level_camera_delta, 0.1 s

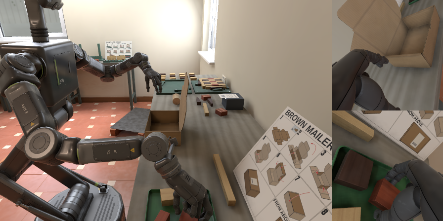R 59 500 430, -5 99 -13, 94 0 -35, 54, tips 15 12 125, 24 80 125, 6 80 125, -10 40 66, -22 39 60. L -82 370 1181, 13 98 -17, -60 21 77, 96, tips 15 12 123, 24 -105 125, 6 -106 125, -10 -40 66, -22 -39 60. Base. Camera 1304, -1 39 92, 100 2 0

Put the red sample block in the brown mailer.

R500500500500500500493t500504500i500495500m500495500r500500500l500499499 L500500500t500499500i500498500m500500500r500500501l500500500 B500500500
